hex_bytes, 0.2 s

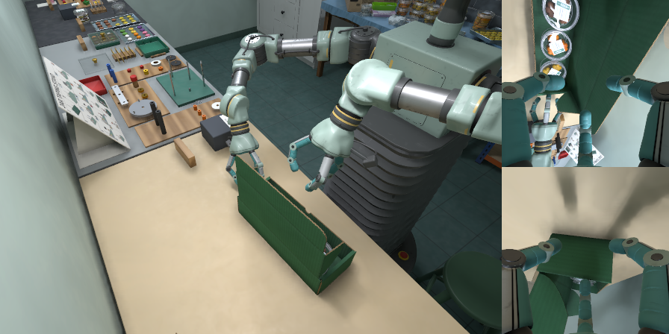R -13 735 667, 20 82 -53, 98 -12 18, 74, tips 0 -43 146, 37 22 145, -42 24 146. L 122 519 467, -38 91 -18, -10 -23 -97, 60, tips 0 38 139, 33 -19 140, -33 -19 140. Base. Camera 805, -1 72 70, 100 2 0

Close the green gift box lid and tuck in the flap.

80080080080080080095E8008008008008008008107F17F467789A87B7D782A6B5949800800800800800800800800800800800800
